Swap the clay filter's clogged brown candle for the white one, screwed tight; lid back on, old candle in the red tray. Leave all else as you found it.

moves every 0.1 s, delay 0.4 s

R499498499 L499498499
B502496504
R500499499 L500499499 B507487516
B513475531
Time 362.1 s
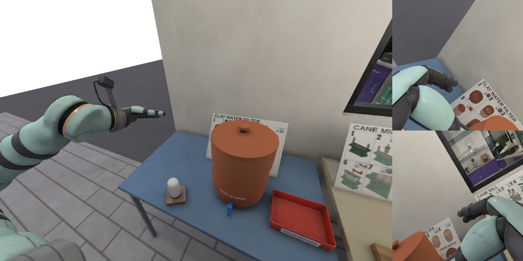C533 R592560259439517577577493563081t513490603i518589604m503590605e604555138 L468546349589526537545464418081t513510603i518411604m503411605e379557286 E535526

B519464544
B524456554
B527451561
B529449563
B528450562
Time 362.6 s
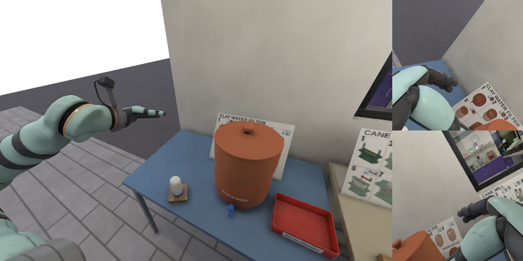C533 R593559259439518577577492563081t513490603i518589604m503590605e603555136 L469547348589526537544464418081t513510603i518411604m503411605e381557288 E535526

B525454557
B521461548
B516471535
B509483521
hold
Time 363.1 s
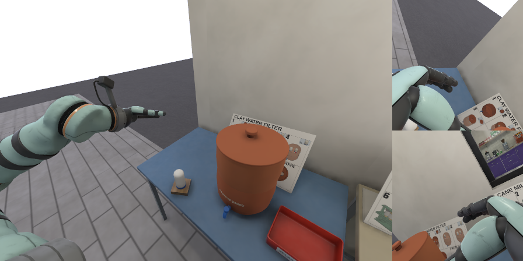C533 R592560259439517577577493563081t513490603i518589604m503590605e598555136 L468546349589527537545464418081t513510603i518411604m503411605e377557289 E535526

hold
hold
hold
L504498499
hold
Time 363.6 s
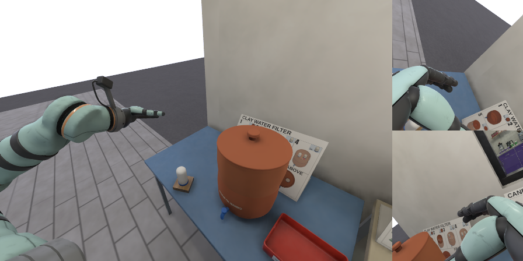C533 R592560259439517577577493563081t513490603i518589604m503590605e602555138 L468546349589527537545464418081t513510603i518411604m503411605e377558285 E535526

hold
hold
hold
hold
E494502
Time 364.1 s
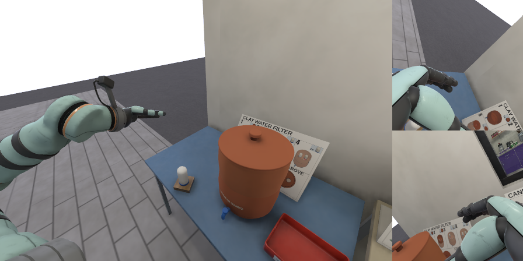C533 R592560259439517577577493563081t513490603i518589604m503590605e603555138 L468546349589527537545464418081t513510603i518411604m503411605e378557286 E535526

E473512
E443525
E417536
E408540
E421534
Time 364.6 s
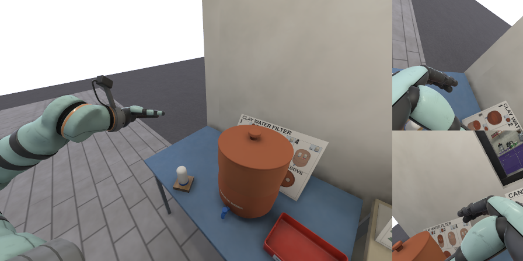C533 R592560261438517576577493564081t513490603i518589604m503590605e605555139 L467546348588526538546464419081t513510603i518411604m503411605e378557284 E534526

E450522
hold
hold
hold
hold
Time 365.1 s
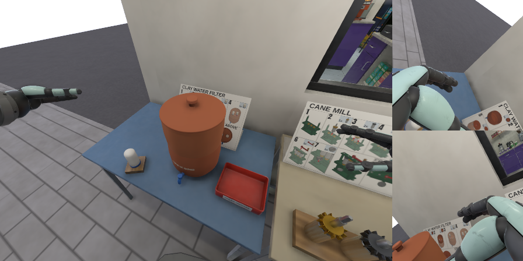C545 R571555296413517545545493589081t513490603i518589604m503590605e631550190 L421542326566526570575464444081t513510603i518411604m503411605e365552232 E511537

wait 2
R491497505503498494500t500503501i500497501m500497500
R481495512507497488500t500509501i500491501m500491500
R478494515508497485500t500512501i500489501m500488500
R477494515508496485500t500506500i500490500m500489500
R477494514508496485500t500504500i500497500m500495500
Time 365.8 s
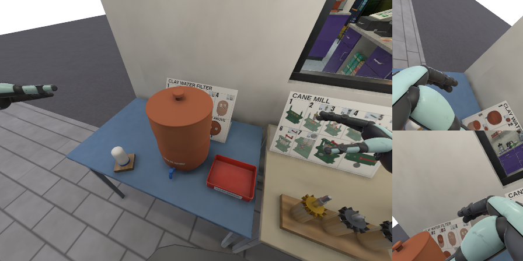C546 R567555300410517541540493591081t513490603i518589604m503590605e633550197 L416541322562526574577464448081t513510603i518411604m503411605e365552225 E508538

R481493513508498486500t500504500i500498500e501495532
R480494513508497486500t500501500i500500499m500499500e501511536
R476495513508496485500t500506500i500497500m500498500e500510541
R475494514508496484500t501517499i500489500m500493499e496505542
R475494515508496484500t500501500i500500501m500499500e495504541
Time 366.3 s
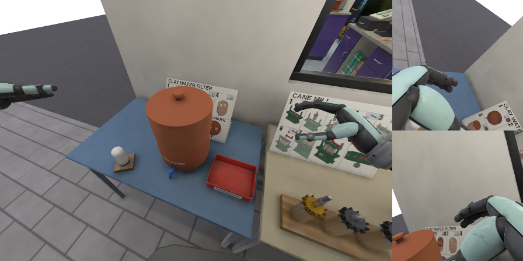C546 R556553307415535538529471591064t513500604i518577605m503577605e635544215 L416541322562527574577464448081t513510603i518411604m503411605e365552225 E508538

R475493514508495484500i500502500m500501500e490500541
R475495514508495484500
R475494514508494484500
R475494514507494484500
R475494514507494484500
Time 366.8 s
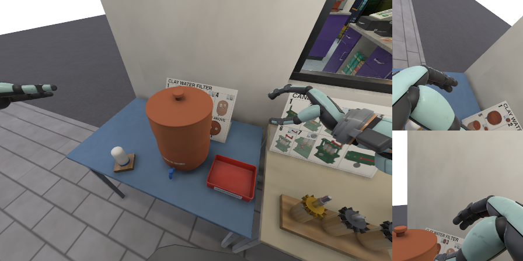C546 R543551316425552540512451587047t513512604i518570606m503573605e634548236 L416541322562527574577464448081t513510603i518411604m503411605e365552225 E508538

R475494514506493484500
R475494514506493484500
R475494514506493484500
R475495514505493484500
R475495514504492484500
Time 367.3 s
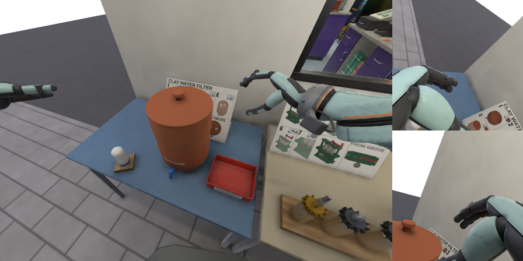C546 R530549325439568541486440579059t513504605i518576605m503575605e626546257 L416541322562526574577464448081t513510603i518411604m503411605e365552225 E508538

R475494514504492484500
R475494514504492484500
R475495514504491484500
R476495514503491484500
R476494514503492485500
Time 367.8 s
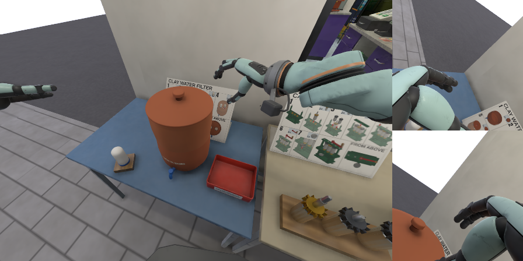C547 R517548334456580541457442569059t513504605i518576605m503575605e614538272 L416541322562526574577464448081t513510603i518411604m503411605e365552225 E508538

R475494514503491485500
R476495514503491484500
R476495513503492484500
R476497513503492485500
R477499513503491485500
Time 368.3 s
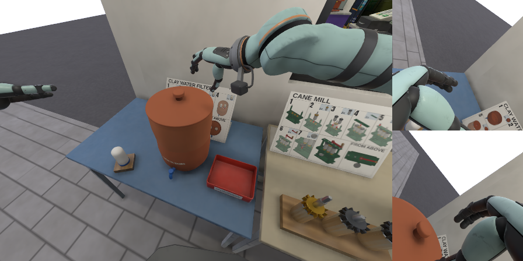C547 R504546342476588540431455557059t513504605i518576605m503575605e598528283 L416541322562526574577464448081t513510603i518411604m503411605e365552225 E508538

R478503513502491484500
R479508512500491484500
R481510510500492486500
R484509508500493489500
R491506505500496493500
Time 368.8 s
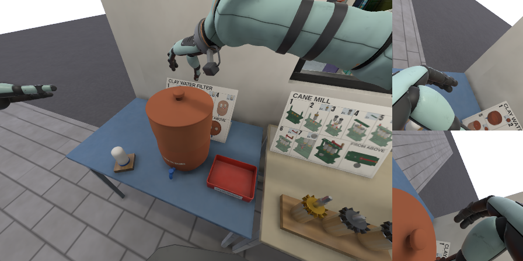C547 R492545350494591542413475543059t513504605i518576605m503576605e578522290 L416541322562526574577464448081t513510603i518411604m503411605e365552225 E508538

R498502501
hold
hold
R501499498500500500500
hold
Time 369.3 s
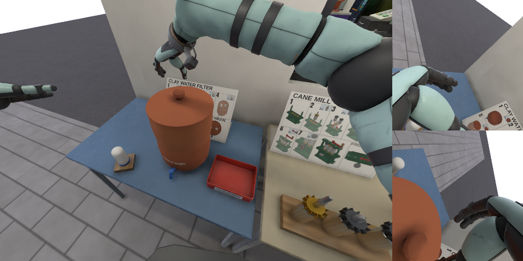C547 R483550357512590542404499529059t513504605i518576605m503576605e559523293 L416541322562526574577464448081t513510603i518411604m503411605e366552225 E508538

R500501499
R502511500
R504521502
R504527503e503513504
R504529504t500503500i500497500m500497500e502514504
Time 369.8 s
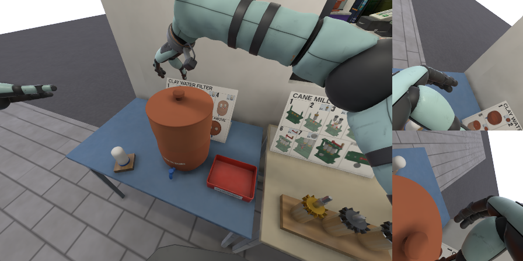C547 R482550357513590542404500529059t513504605i518576605m503576605e559523293 L416541322562526574577464448081t513510603i518411604m503411605e365552225 E508538

R503525504t500505500m500498500e502515503
R503520504t500501500i500499500m500499500e500514503
R503516503t500504500i500496500m500495500e500511502
R502512502t500504500i500495500
R502505501m500495500
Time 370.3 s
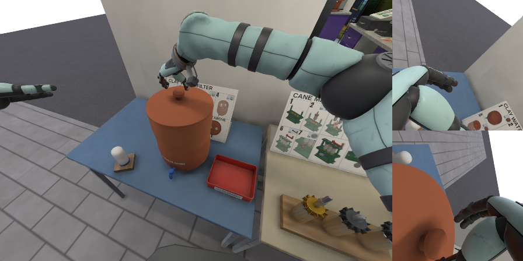C547 R483562359513590542404500529059t513504605i518575605m503575605e561529295 L416541322562526574577464448081t513510603i518411604m503411605e365552225 E508538

Rt500504500i500495500m500495500
R501498499500499500500t500504500i500495500m500495500
Rt500504500i500495500m500495500
Rt500504500i500495500m500495500
Rt500504500i500495500m500495500
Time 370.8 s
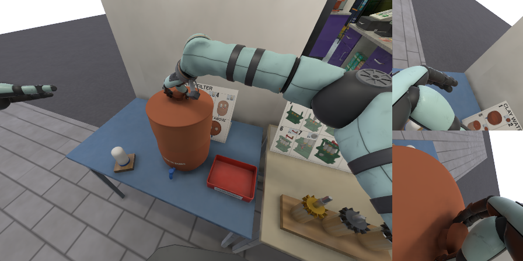C547 R484571361513590542404500529047t513509605i518569605m504569605e561534296 L416541322562526574577464448081t513510603i518411604m503411605e366552225 E508538

Rt500504500i500495500m500495500
Rt500504500i500495500m500495500
Rt500499500i500495500m500495500
Ri500495500m500495500
Ri500494500m500501500
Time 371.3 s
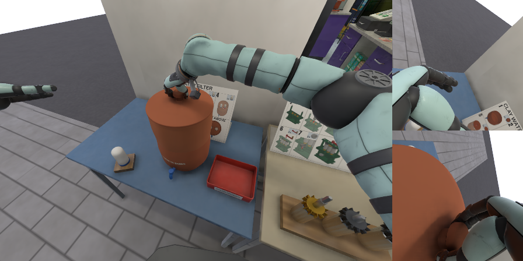C547 R484571361513590542404500528035t513514605i518562605m504562605e561534296 L416541322562526574577464448081t513510603i518411604m503411605e366552225 E508538

Rt500508499i500497499m500498499
R502497497t501518496i500492497m500496498
R503496497t502526493i499487495m500492497
R502496497t502525493i499485495m500491497
Ri499484495m500491497
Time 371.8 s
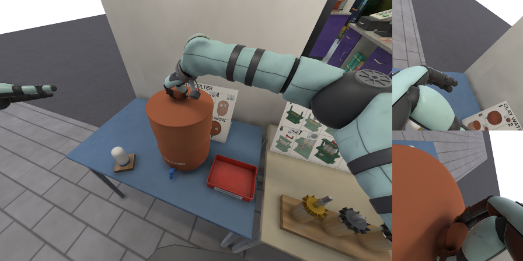C547 R484571361513590542404500528030t513514605i518556606m504557606e561534296 L416541322562526574577464448081t513510603i518411604m503411605e366552225 E508538

Ri499483494
hold
R501493498
R501487498
R502479498
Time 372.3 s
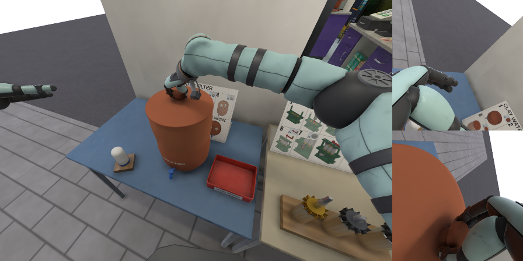C547 R484571361512590542404500528024t514520604i517556605m503556605e562534295 L416541322562526574577464448081t513510603i518411604m503411605e365552224 E508538

R504471497t499521494
R513469498
R529479502
R542489506
R548495507
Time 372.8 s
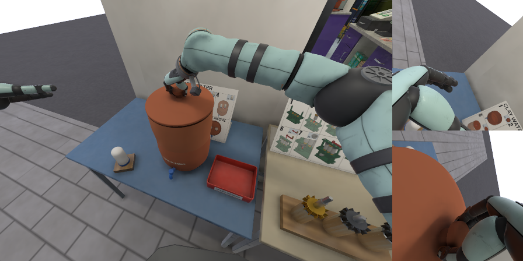C547 R485568361513590542404500528024t514520604i517556605m503556605e561532295 L416541322562526574577464448081t513510603i518411604m503411605e366552224 E508538

R548497507
R546497506e528506494
R545496506e525503493
R546495506e523503493
R546496506e522505492
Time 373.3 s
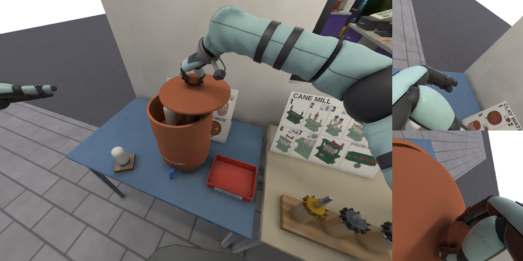C547 R501559364512590542404500528023t514520604i517556605m503556605e573531293 L416541322562526574577464448081t513510603i518411604m503411605e366552224 E508538

R547497506e520507493
R547496507e517507493
R546496507e513506495
R545495506t499521494e511504495
R545496505e510504495
